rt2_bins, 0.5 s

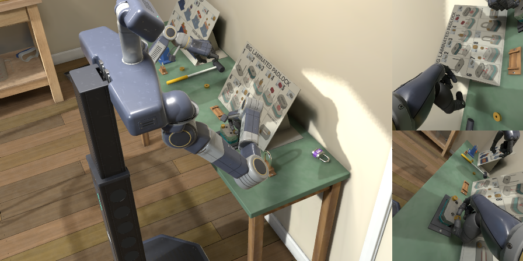R 429 75 56, 0 1 -100, 7 100 1, 2, tips 16 34 106, 18 60 109, 6 44 68, -10 40 60, -21 40 54. L 495 426 183, 49 13 -86, -64 73 -26, 14, tips 17 -26 106, 17 -68 108, 7 -43 74, -10 -40 66, -22 -39 59. Base. Camera -299 -1254 1346, 30 71 -64, 90 -42 -5

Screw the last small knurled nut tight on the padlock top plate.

0 128 127 128 128 129 88 255 128 128 128 128 128 128 128 128 125 128 129 126 128 129 126 128 128 128 128 128 128 216 128 128 128 128 128 128 128 128 128 128 128 128 128 128 128 128 128 128
